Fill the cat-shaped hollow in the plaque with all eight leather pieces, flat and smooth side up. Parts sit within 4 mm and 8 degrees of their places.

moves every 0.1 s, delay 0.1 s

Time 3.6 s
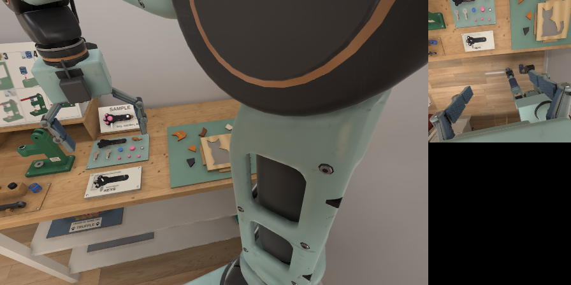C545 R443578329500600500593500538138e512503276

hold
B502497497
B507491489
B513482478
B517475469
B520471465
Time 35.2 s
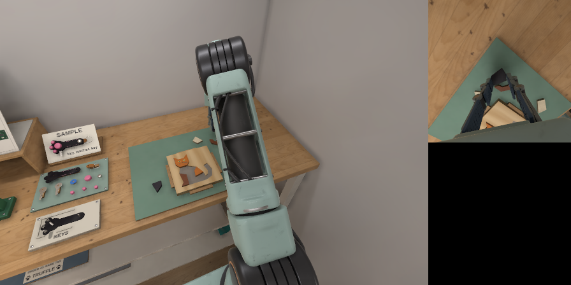C545 R502644416500600501598501480037e505537336

R487495445499488500500
R487497445499488500500
R486498444499488500500
R486499444498488500500
R487500444498489499500
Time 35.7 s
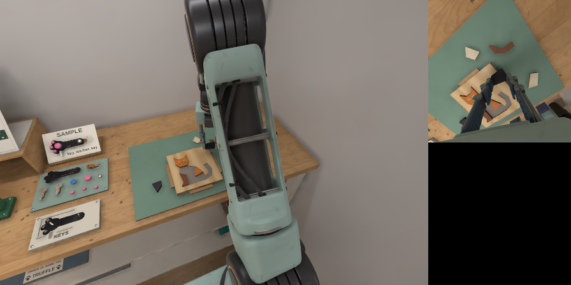C545 R496643389499600502600501500037e505521320

R487502445499489500500
R487504446499489500500
R490506454499490500500
R492509465499492500500
R495511480499496500500
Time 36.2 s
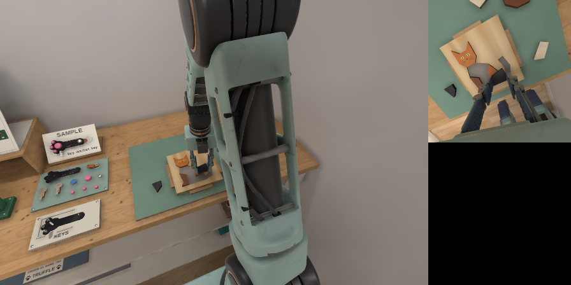C545 R490645361500600501598500520037e506511304

R498511492
R499507498
R500503500
hold
hold
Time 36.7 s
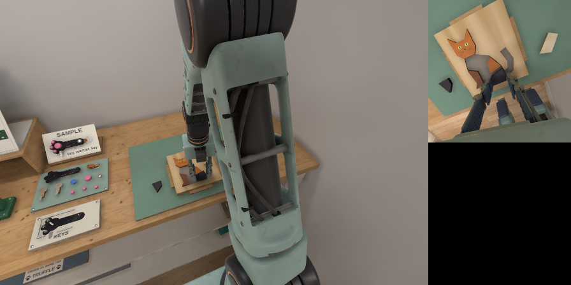C545 R489649358500600500598500522037e505512304

R500501501500499500500
R501502502
R501503502
R500503501
R499503500
R498503501
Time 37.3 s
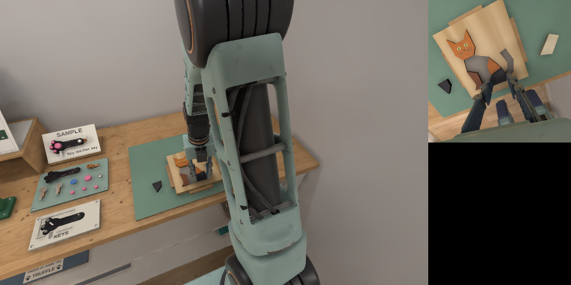C545 R489650358500600500597500522037e505512305

R498503501
R499503501
R500503500
R501503500
hold
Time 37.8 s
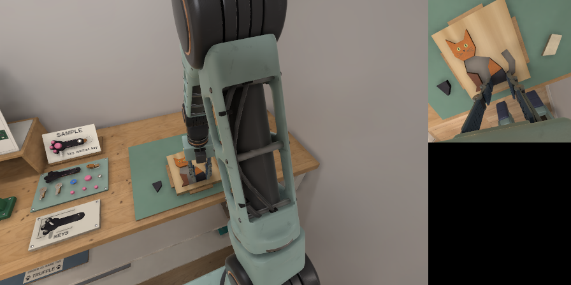C545 R488652359500600500597500522037e504513307

R500501500
hold
hold
R500500500500500500510
R500500499500500500505
hold
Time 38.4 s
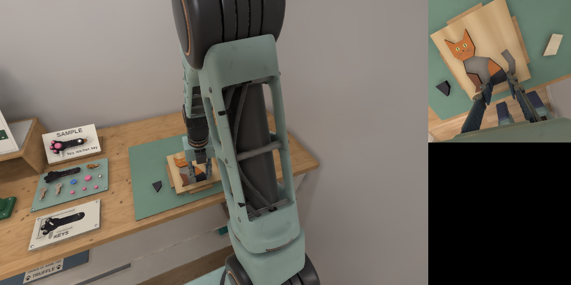C545 R489652359500600500597500522041e504513307

R500500500
hold
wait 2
R500495500
R502489501500498500500
R509484505500491500500
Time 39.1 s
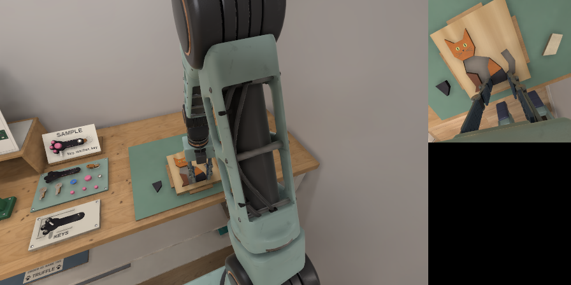C545 R489651359500600500597500523042e505512305

R518484510500483500521
R527488517500473500500
R534493521500466500500
R538497522499463500500
R538499522500462500500
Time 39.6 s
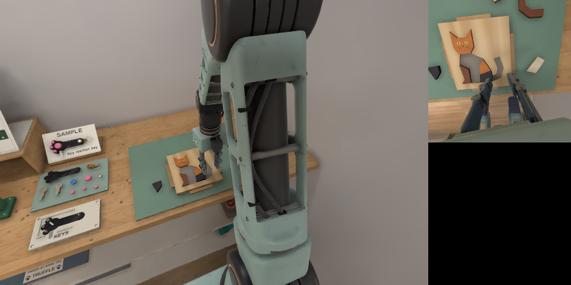C545 R500645365500600500582500558042e512511306

R539502523500461500500
R536504521500463500500
R532508518501468500500
R524512513501475500500
R513514508501486500500
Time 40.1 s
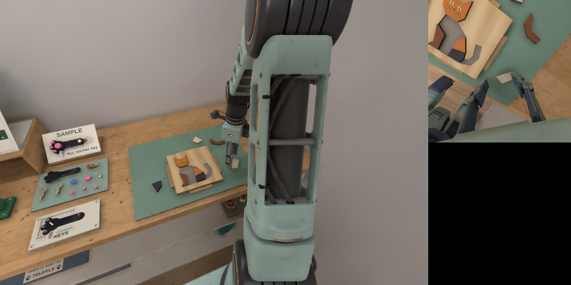C545 R520647377499600500524500597063e525516316

R504512503500495499500
R500507500500499499500
hold
hold
hold
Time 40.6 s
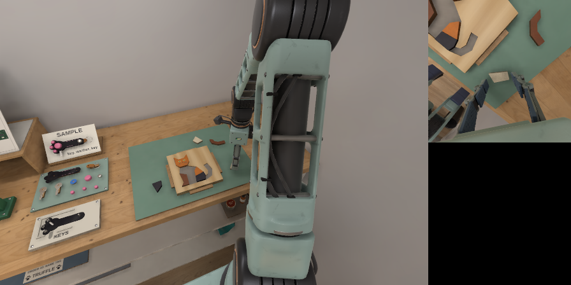C545 R523651379500600500516500599063e526518319

R500503500
R501506500e497502503
R501507500
R500507500
R500506500
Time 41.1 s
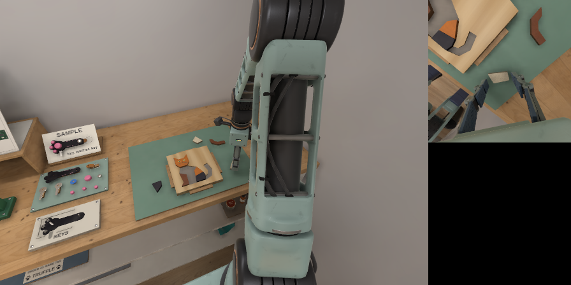C545 R523653379500600500516500599063e525519320

R500505500
hold
hold
R500500500501500500482
hold
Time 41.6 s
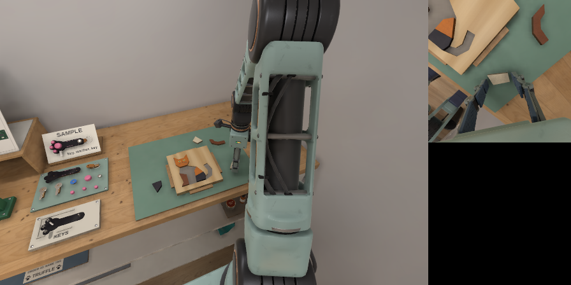C545 R523655379500600500516500599063e525519321

hold
hold
hold
hold
R500500500500500500495
hold
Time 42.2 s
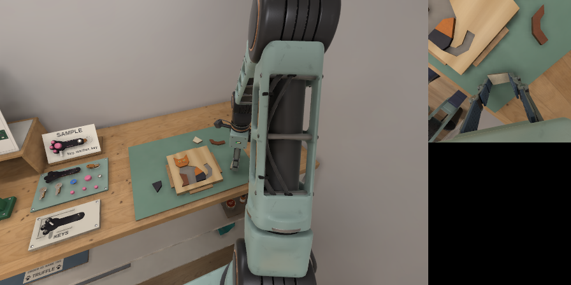C545 R523655379500600501516499599049e525519321

hold
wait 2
R499495500
R499489500500502500500
R495481498500508500500
R490477496499517500500
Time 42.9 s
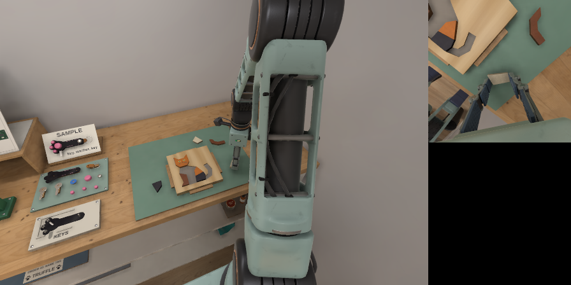C545 R523652379500600501518499598049e525518319

R483480493499528500500
R478487491500537500500
R476493489500541500500
R475495489500542500500
R475497489499542500500
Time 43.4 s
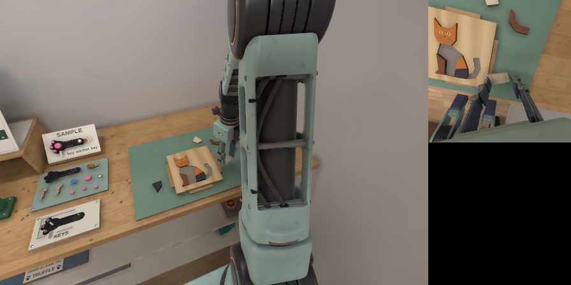C545 R511644373500600501577500564049e515513310

R475498490499543500500
R475499489500544500500
R475499489500543500500
R475499489500543500500
R475500490500543500500
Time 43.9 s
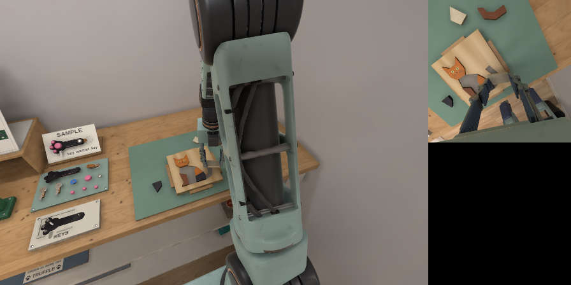C545 R498643368500600500600500497049e508512306

R475501490500543500500
R475502489500543500500
R476503489500543500500
R477504490501541500500
R479506491501536501500
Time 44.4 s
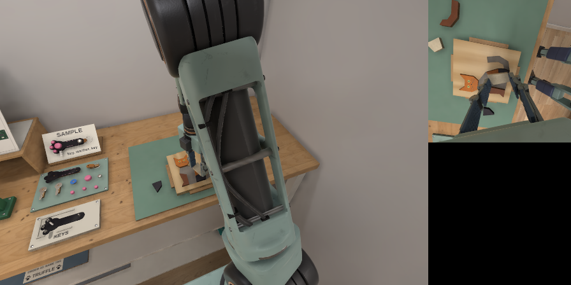C545 R484644362500600501562500422049e496513301

R483508493501529501500
R491510496500517500500
R496511498500507500500
R499507499500502500500
hold
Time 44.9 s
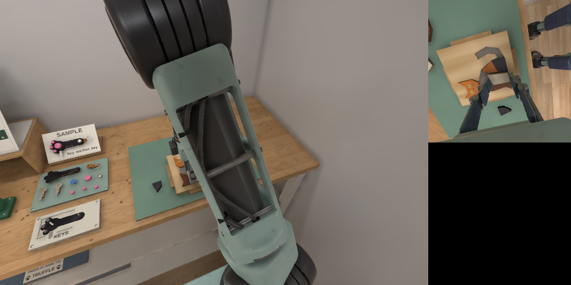C545 R479649359500600501537501407049e491514301

R500500500
hold
hold
R499502500
R499505500499501501500
R500505500
